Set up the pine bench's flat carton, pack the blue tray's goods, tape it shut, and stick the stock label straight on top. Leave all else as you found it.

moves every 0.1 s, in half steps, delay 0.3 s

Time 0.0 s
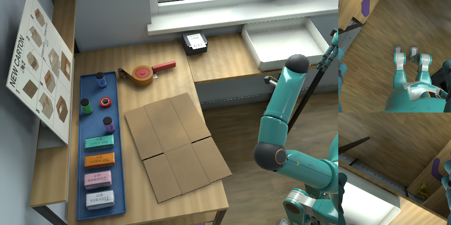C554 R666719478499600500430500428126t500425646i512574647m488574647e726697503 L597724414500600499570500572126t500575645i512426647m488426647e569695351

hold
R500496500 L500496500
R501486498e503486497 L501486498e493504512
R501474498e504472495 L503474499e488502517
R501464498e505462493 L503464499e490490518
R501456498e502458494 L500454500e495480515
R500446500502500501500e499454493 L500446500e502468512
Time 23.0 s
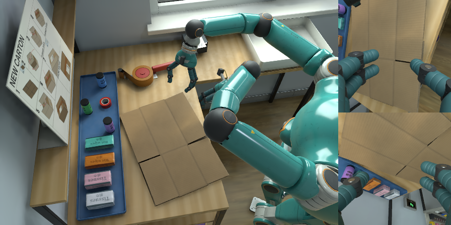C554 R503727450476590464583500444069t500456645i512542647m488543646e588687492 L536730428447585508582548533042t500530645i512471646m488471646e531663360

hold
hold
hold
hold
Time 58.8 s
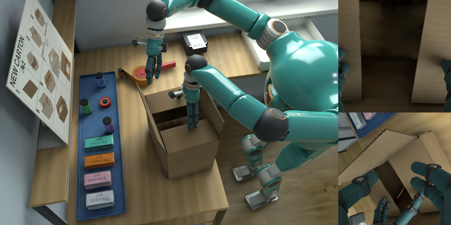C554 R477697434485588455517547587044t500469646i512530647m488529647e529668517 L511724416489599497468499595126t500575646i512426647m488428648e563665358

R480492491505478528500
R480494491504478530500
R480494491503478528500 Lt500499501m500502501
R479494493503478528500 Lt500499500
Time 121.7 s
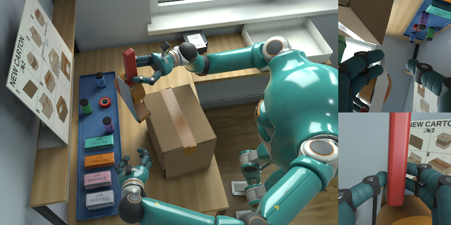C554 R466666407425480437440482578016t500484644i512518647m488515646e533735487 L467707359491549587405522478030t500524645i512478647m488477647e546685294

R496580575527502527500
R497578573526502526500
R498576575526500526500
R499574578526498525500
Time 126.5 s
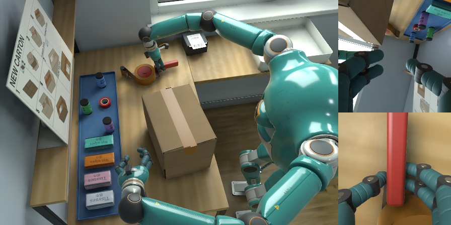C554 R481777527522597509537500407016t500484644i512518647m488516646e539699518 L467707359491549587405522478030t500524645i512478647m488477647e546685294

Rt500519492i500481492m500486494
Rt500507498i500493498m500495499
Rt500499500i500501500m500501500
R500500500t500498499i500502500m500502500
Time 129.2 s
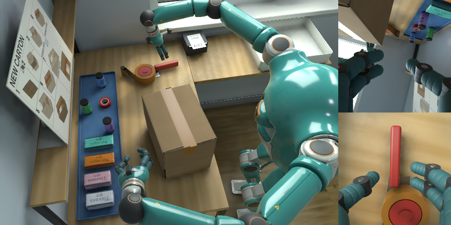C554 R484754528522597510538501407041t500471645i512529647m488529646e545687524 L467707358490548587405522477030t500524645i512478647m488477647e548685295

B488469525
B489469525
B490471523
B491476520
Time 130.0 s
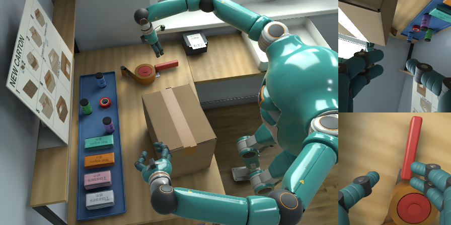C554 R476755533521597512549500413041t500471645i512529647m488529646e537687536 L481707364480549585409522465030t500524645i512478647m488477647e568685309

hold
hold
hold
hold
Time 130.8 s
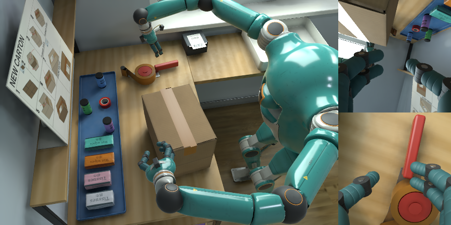C554 R476755534521597513550501413041t500471645i512529647m488529646e537687537 L483707364478549585409522464030t500524645i512478647m488477647e570685311

R520502428470522489500t500501500i500499500m500499500 L529510499519492471500i500499500
R521502431470520489500t500506498i500495498m500495499 L529512499519492471500
R521502431471520487500t500501500i500499500m500498500 L528512501517494470500
R520500434471522487500t500505499i500495499m500497500 L528514501517494470500
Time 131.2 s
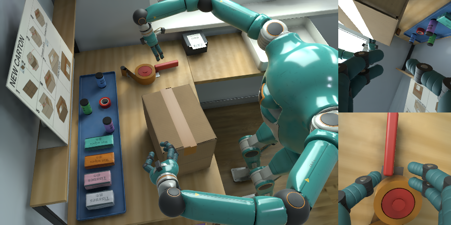C554 R479755523526596497540486410034t500474645i512524647m488526646e536688537 L487709364482544588415538464030t500524645i512478647m488477647e572687309

R520502434471522487500t500510497i500492498m500493498 L529516499517492470500
R517500440471522485500t500499501i500501501m500500501 L531520498518492469500
R513498445472520484500i500504501 L534524497518492469500
R508498451473520482500t500493502 L534530497518492469500
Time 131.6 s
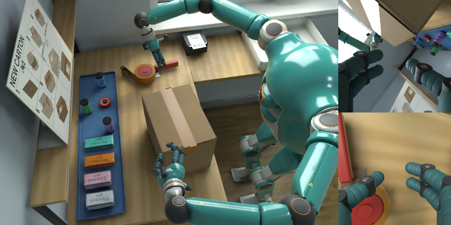C554 R483755507532590471524463410028t500477645i512522646m488523646e537691538 L493711364486536592428560466031t500524645i512477647m488477647e576689306

R506496457473522482500 L534532497517490470500
R504494460476522481500i500501500 L535534495517490470500
R505494463476520479500 L537536494518490469500
R503494464476520479500 L535538494516490468500
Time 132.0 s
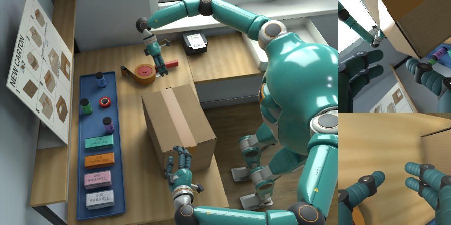C554 R487754493536576446502441419029t500477645i512523647m488522647e537696539 L501717364487525596449581472031t500524645i512477647m488477647e583693301

R501494468476520479500 L535540495516492468500
R499490471475518476500 L533538495516492468500
R499490471476516474500 L530536496516490468500e521502492
R499490473476514474500 L525534493516490468500
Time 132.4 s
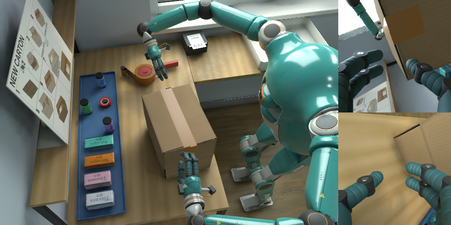C554 R487753485537559428480429432030t500476645i512523647m488523647e537701539 L508725362485516597472594480031t500524645i512477647m488477647e590696298

R497488477476512474500 L522532494516490468500
R497490477476510474500 L519532495514490467500
R496486479475510472500 L518530495514492467500
R495486481475510472500 L516530494514492467500
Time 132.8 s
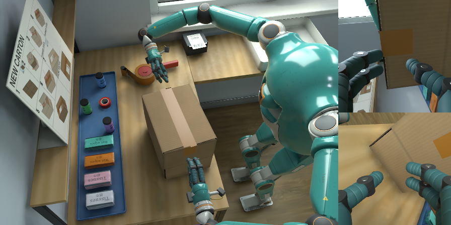C554 R487750479537537415459425449030t500476645i512523647m488523647e536707537 L514732361480508598497600491031t500524645i512477647m488477647e594697296

R495486481477508473500 L513528495515490470500
R495486481475508472500 L514528493514490469500
R497488481476508474500 L514526493513492471500
R498494490486506483500 L508516497508494482500
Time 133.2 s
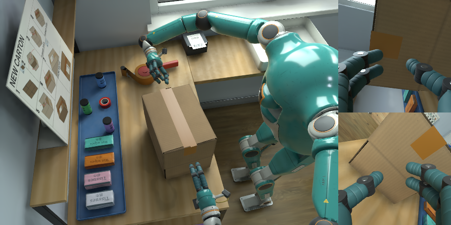C554 R486746474536514408440427466030t500476645i512523647m488523647e535714534 L518739360475503597522597503031t500524645i512477647m488477647e597699295

R499498497
R500498500500500500500
hold
R501502494 L498502506
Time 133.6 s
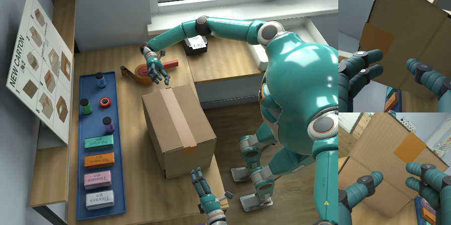C554 R485744471532496405428434478030t500476645i512523647m488523647e536718533 L520743359470500595538592512031t500524645i512477647m488477647e598700295

R505516459500498500500 L489514526
R508528421500496500500e485510474 L477526547500498500500
R509530408 L474530554
R509522419501498503500 L477522553502498501500
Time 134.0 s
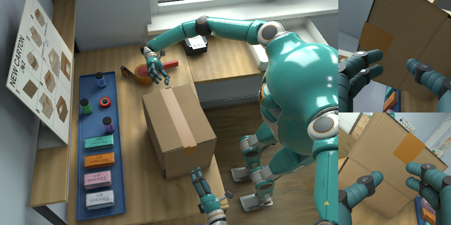C554 R486744469532496405428434478030t500476645i512523647m488523647e535719532 L519744360470500595538592511031t500524645i512477647m488477647e597701295

R511512444 L483510543
R511504465 L490504533
R505502483 L495502517
hold
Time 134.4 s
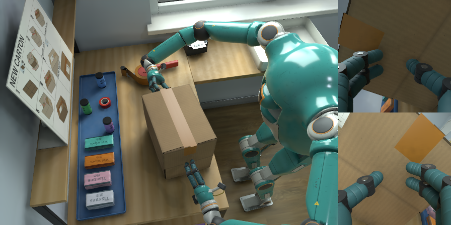C554 R488750451535497406429433476030t500476645i512523647m488523647e533721527 L514749371469499595538592513031t500524645i512477647m488477647e591707297

Li500500501
Rm500502501 Lt500500501
R505498493499498502500 L499496508497500501500
R505478493496498514500 L499476508494500515500e501480498
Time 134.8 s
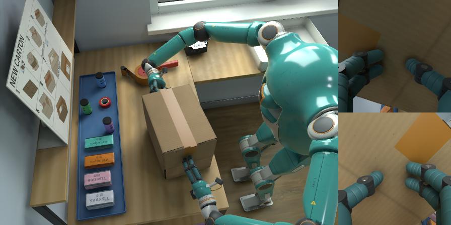C554 R488750449534497406429433477030t500476645i512523647m488522646e533721527 L513749373469499595538592513031t500524645i512477646m488477647e591708298

R507456494491498526500m500503502 L497454507490500528500
R509456495487498534500 L497456507489502536500
R511474496489498536500 L498472510489502536500
R511480496489500536500 L498480510490502537500
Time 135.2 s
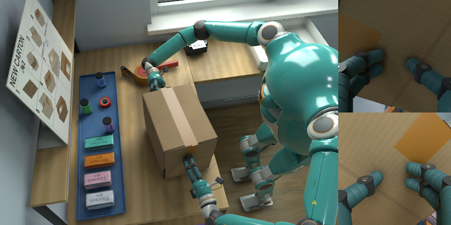C554 R488747449533497406434428479029t500476645i512523646m488522645e533720528 L513746373469500595531595510031t500525646i512478646m488477647e591706297

R511482496489500536500m500505503 L498480510490502537500
R511486496489498536500 L498484510489504536500t500498499i500498501
R511490496489498536500 L498486510489504536500
R509492495489498536500m500506503 L499492508490502537500
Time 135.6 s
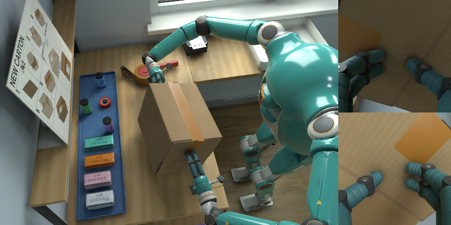C554 R489740450532499405459410487029t500476645i512523646m488521646e535717533 L513740374470500595501600501031t500525646i512478646m488477647e593704297

R509494495489498536500 L499496508490502537500i500496502
R509498495489498536500m500507503 L499498508491502535500
R509502495490500537500m500507503 L498500510491502535500i500495502
R509502495490500537500m500507503 L498502510490502537500t500501500i500494502
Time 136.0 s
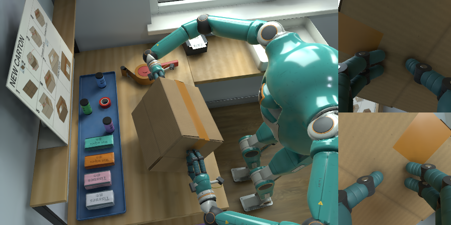C554 R490739451532500405481402494029t500476645i512523646m488521646e537717535 L513739374472500596477597494028t500524645i512480646m488478646e593704296

R509502495490498537500 L498500510490502537500i500493502m500498501
R509504493490498537500m500507502 L499500508489500536500
R509504493490498537500m500507502 L499502508489500536500t500501501i500492503
R509504495490500537500 L498502510490502537500e495506502
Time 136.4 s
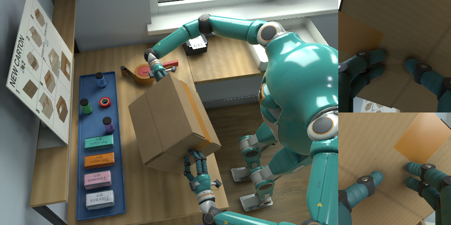C554 R491739451531501405508400502030t500476645i512523646m488522647e538718537 L513739374473499596452587488028t500524645i512480646m488478646e593707297

R509502495490500537500m500507502 L498502510490502537500
R509504495490498537500 L498502510490502537500i500493502m500499501
R509502493492498538500e505500504 L498500510490502537500i500493502
R509504493492500538500e506500507 L498502510489500535500i500493502
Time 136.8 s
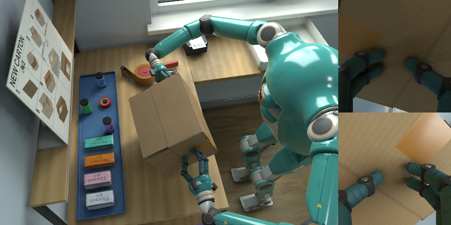C554 R492740452530502404538408510030t500476645i512523646m488523647e540720538 L513740375474499597428567482031t500525646i512478647m488477647e593709297

R509504495490500537500e508504506 L500502511489500535500
R509506495490500537500 L500502511490502537500
R508504492492500538500m500505502 L498500510490502537500
R509504493492500538500 L498502510492500538500
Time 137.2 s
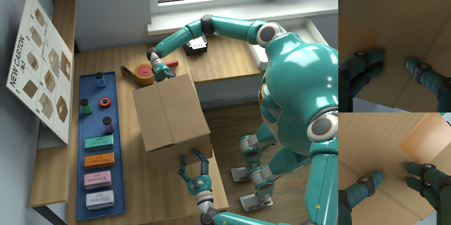C554 R493741452528503404562423516031t500476645i512523646m488524647e542721540 L513741375475499597413544478032t500525646i512477647m488476647e593712297

R509502493492500538500 L500500511492500538500m500501500
R509504493493500536500m500504502 L500502511491502535500i500495501
R507504494492500538500 L499500513490502537500
R507504494492502538500 L497502512492500538500
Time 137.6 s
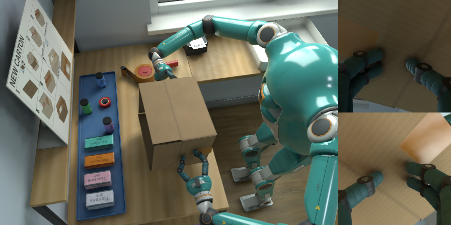C554 R494742453527504404580444520030t500476645i512523646m488524647e544723541 L513742375476499597404516477032t500525646i512476647m488476647e594715298

R508502492492502538500 L500502511492500538500t500499499i500496501
R509504493492500538500 L500500511493502536500m500502500
R509504495492500538500 L500500511493502536500
R507504494491502535500m500504502 L498502510493502536500i500497501m500502501
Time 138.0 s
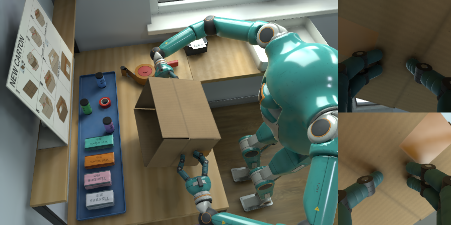C554 R494742453524505403592466521030t500476645i512523646m488524647e546725542 L513742375477499597403491477032t500525646i512476647m488476647e594717298

R507504494490502537500t500500501m500503502 L498502510492500538500i500498501
R509508495492502538500 L500504511492500538500e498510504
R509510495492502538500 L500508511493502536500i500498501
R509514493492500538500 L500512511493502536500i500498501
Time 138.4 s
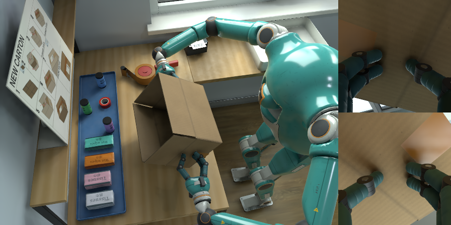C554 R495743454522505403598497522030t500476645i512523646m488524647e549728544 L513743376479499598410460481031t500524645i512475647m488477647e594721299

R508518492493500536500 L500518511492500538500
R508522492493502536500 L500520511492500538500t500501501
R509526495492502538500 L499522513493502536500i500499501
R509528495492502538500m500503501 L499524513495502537500
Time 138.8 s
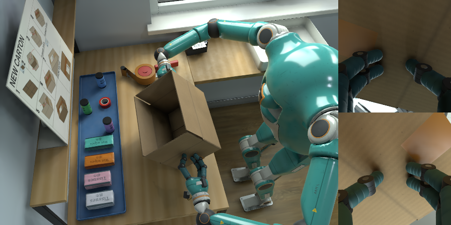C554 R496746454520505402595526520030t500476646i512523646m488524647e551731544 L513746376481500598425436485030t500524645i512476647m488477647e594724300

R507530494492502538500t500499500m500502501 L499528513495502537500
R508532492492502538500e511524494 L499532513493502536500i500499500
R508536492493502536500 L500536511494502534500
R506542492494500524500 L502540512496502524500m500499500
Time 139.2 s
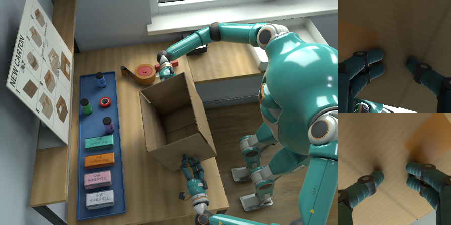C554 R497752455517505402584552517030t500477646i512523646m488524647e554737544 L512752376482499598445417489030t500524645i512476647m488478647e593730303

R503542493498500510500 L502542512
R503526493m500501501 L502528512498500504500i500501500
R504510491t500498500
hold
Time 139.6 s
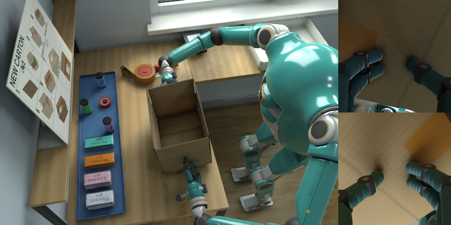C554 R498760455516504401574566515030t500477645i512523646m488524647e556741542 L512759377482499598460409492030t500524646i512476647m488478647e593735305

R502500490m500499500
R499496497 L501500503m500498500
R494484530 L507486468m500497500
R488466569m500499500 L515468430m500498500e516464472
R486446583t500501500 L516446418m500500501e521450466
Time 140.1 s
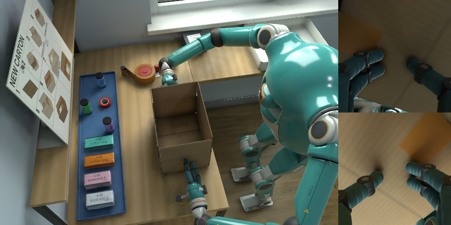C554 R498762456516504401573566515031t500476645i512523646m488524647e556742541 L512761377482500598461408492030t500524646i512477647m488478646e593737306

R487434571 L513434429m500501500e519450471
R492454543 L508452457
R498484514 L502484486
hold
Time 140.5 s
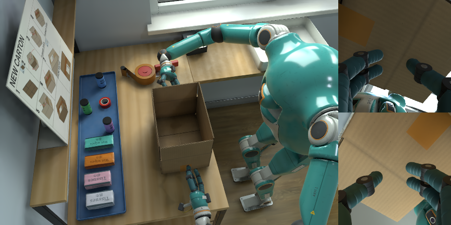C554 R496753469515504401573566514031t500475645i512523646m488524647e557735548 L515753363482500598461408493031t500525646i512477647m488476647e597728300

hold
R497476501 L484464502
R497454503 L471428502
R497444503499500502500 L463412504
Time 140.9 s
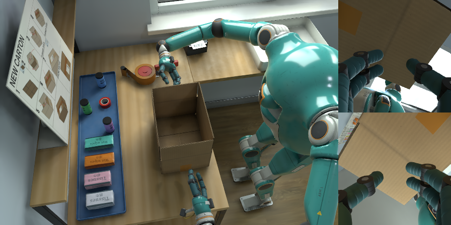C554 R495749472516504401574566514030t500476645i512523646m488524647e557733548 L516749360482500598461408493031t500525646i512477647m488477647e598726299

R497444503 L463414504
R497444503 L463414504
R497442503 L463414504
R497444503 L463414504
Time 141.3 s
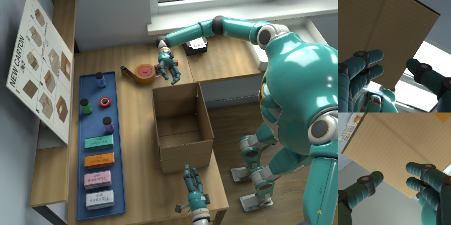C554 R494740473516504401573567514030t500476645i512523646m488524647e557728551 L510734360483500598461408493031t500525646i512477647m488477647e593720299

R497446503 L463414504e468462508
R497444503 L463412504e467460510
R497444503 L464414502e466466513
R497444503 L464414502503498499500e462468516
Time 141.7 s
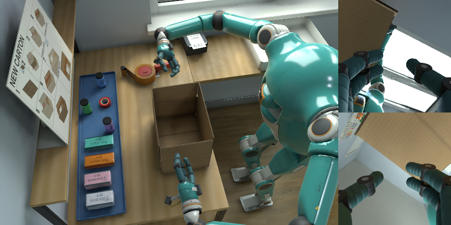C554 R494727473515504401573567514030t500476645i512523646m488524647e556723552 L502715361483500599461408493031t500525646i512477647m488477647e586712301

R497448503 L466422503e466468518
R498468504 L480450502
R499490502
L500500500
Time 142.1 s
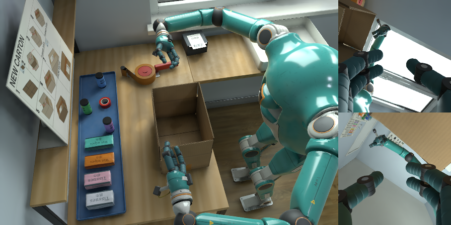C554 R493715474515504401573567514030t500476645i512523646m488524647e555717553 L494696362482500598461408493031t500525646i512477647m488477647e578705304

L500500500
hold
B500502495
B499506487
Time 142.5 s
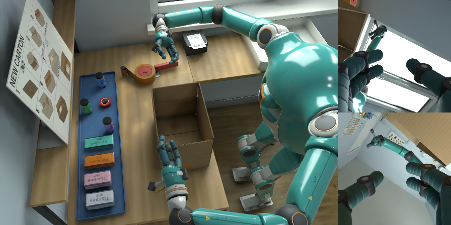C554 R493712474515504401573567514030t500476645i512523646m488524647e555717553 L493692362482500598460408492031t500525646i512477647m488477647e577704305

B498510478
B497513470
B497517461
B497520453
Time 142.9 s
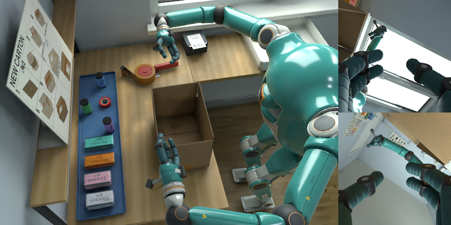C554 R495713477512504401574567511030t500476645i512523646m488524647e560717554 L491692365486500599460408494031t500525646i512477647m488477647e573704305

B497523445
B496526439
B495529433
B495530429
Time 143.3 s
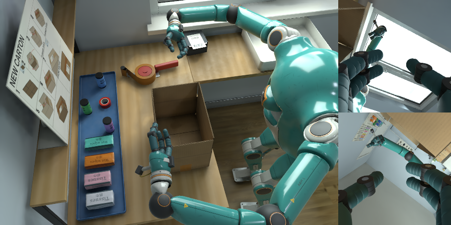C554 R505712487498504400574567501030t500476645i512523646m488524647e580717554 L485692377500499600460408499031t500525646i512477647m488477647e559704305

B496532425
B496534422
R498500499 B495535420
B495535419
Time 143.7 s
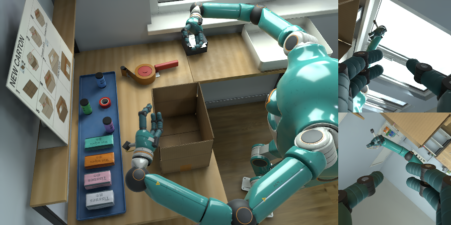C554 R523712500477504403573567485030t500476645i512523646m488524647e611717549 L480692396521499598461408508031t500525646i512477647m488477647e537704311

B496535419
B496534420
B496533422
B495532424
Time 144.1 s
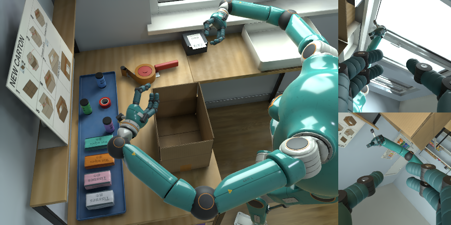C554 R547712509454504411567567468030t500476645i512523646m488524647e643717535 L480692419544499590464408517031t500525646i512477647m488477647e513704322

B495530429
B496528434
B496526441
B496523447
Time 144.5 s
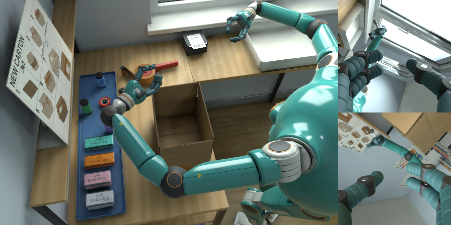C554 R570712512435504424558567453030t500476645i512523646m488524647e670717516 L484692440564499577469408525031t500525646i512477647m488477647e495704338

B497520454
B498516462
B498512470
B498509479
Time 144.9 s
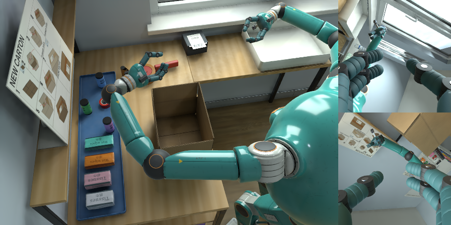C554 R584712511424504435550567445030t500476645i512523646m488524647e683717502 L489692452574499567473408529031t500525646i512477647m488477647e486704349

B499505488
hold
hold
hold
